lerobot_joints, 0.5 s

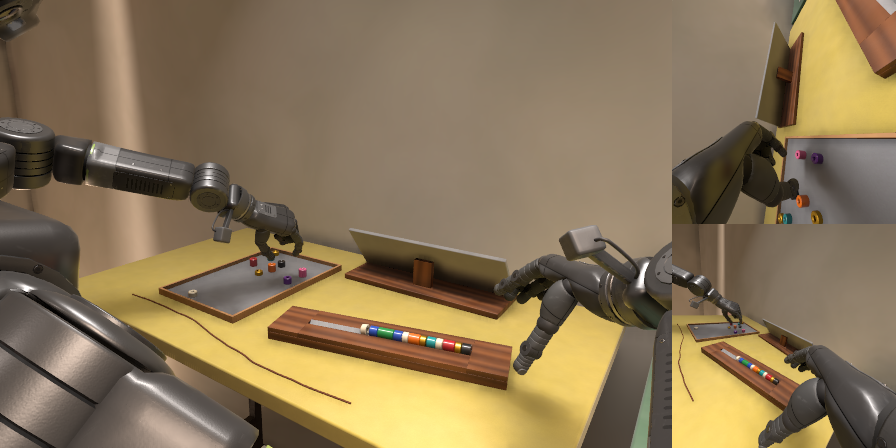R joints 48 53 -9 91 102 -73 -12, 546 -292 135, 1 58 -81, 81 47 35, 96, tips 15 -12 123, 21 106 124, 4 106 125, -13 107 122, -28 104 102. L joints 113 43 -115 83 68 -27 3, 708 239 68, 45 26 -85, -66 74 -13, 22, tips 15 -21 124, 15 -72 126, 6 -44 74, -10 -41 66, -22 -39 59. Torso joints 169. Base. Camera -7 -450 407, 76 59 -27, 61 -79 0
{"right_j1.pos": 47.5, "right_j2.pos": 53.0, "right_j3.pos": -9.3, "right_j4.pos": 91.2, "right_j5.pos": 102.0, "right_j6.pos": -73.1, "right_j7.pos": -11.8, "right_grip.pos": 100, "right_thumb_x.pos": 15.0, "right_thumb_y.pos": -12.1, "right_thumb_z.pos": 123.1, "right_index_x.pos": 21.1, "right_index_y.pos": 105.7, "right_index_z.pos": 124.2, "right_middle_x.pos": 4.0, "right_middle_y.pos": 106.3, "right_middle_z.pos": 125.3, "right_ring_x.pos": -12.5, "right_ring_y.pos": 106.7, "right_ring_z.pos": 121.6, "right_little_x.pos": -28.1, "right_little_y.pos": 104.4, "right_little_z.pos": 102.2, "left_j1.pos": 113.4, "left_j2.pos": 43.2, "left_j3.pos": -115.5, "left_j4.pos": 83.1, "left_j5.pos": 67.8, "left_j6.pos": -27.4, "left_j7.pos": 3.0, "left_grip.pos": 23, "left_thumb_x.pos": 14.7, "left_thumb_y.pos": -21.1, "left_thumb_z.pos": 124.3, "left_index_x.pos": 14.9, "left_index_y.pos": -72.5, "left_index_z.pos": 125.5, "left_middle_x.pos": 6.1, "left_middle_y.pos": -43.8, "left_middle_z.pos": 74.2, "left_ring_x.pos": -10.3, "left_ring_y.pos": -40.7, "left_ring_z.pos": 65.7, "left_little_x.pos": -21.9, "left_little_y.pos": -39.0, "left_little_z.pos": 59.2, "t1.pos": 169.0, "forward.pos": 0.0, "left.pos": 0.0, "turn_left.pos": 0.0}

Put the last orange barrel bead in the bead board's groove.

{"right_j1.pos": 47.5, "right_j2.pos": 53.0, "right_j3.pos": -9.3, "right_j4.pos": 91.2, "right_j5.pos": 102.0, "right_j6.pos": -73.1, "right_j7.pos": -11.9, "right_grip.pos": 100, "right_thumb_x.pos": 14.9, "right_thumb_y.pos": -12.0, "right_thumb_z.pos": 123.1, "right_index_x.pos": 21.1, "right_index_y.pos": 105.6, "right_index_z.pos": 124.3, "right_middle_x.pos": 3.9, "right_middle_y.pos": 106.3, "right_middle_z.pos": 125.3, "right_ring_x.pos": -12.6, "right_ring_y.pos": 106.7, "right_ring_z.pos": 121.6, "right_little_x.pos": -28.2, "right_little_y.pos": 104.3, "right_little_z.pos": 102.2, "left_j1.pos": 110.9, "left_j2.pos": 44.7, "left_j3.pos": -119.6, "left_j4.pos": 75.8, "left_j5.pos": 79.2, "left_j6.pos": -17.8, "left_j7.pos": -28.5, "left_grip.pos": 23, "left_thumb_x.pos": 14.8, "left_thumb_y.pos": -21.2, "left_thumb_z.pos": 124.3, "left_index_x.pos": 14.7, "left_index_y.pos": -72.4, "left_index_z.pos": 125.5, "left_middle_x.pos": 6.0, "left_middle_y.pos": -43.8, "left_middle_z.pos": 74.4, "left_ring_x.pos": -10.3, "left_ring_y.pos": -40.8, "left_ring_z.pos": 65.4, "left_little_x.pos": -21.6, "left_little_y.pos": -39.0, "left_little_z.pos": 59.1, "t1.pos": 169.1, "forward.pos": 0.1, "left.pos": 0.1, "turn_left.pos": 0.0}
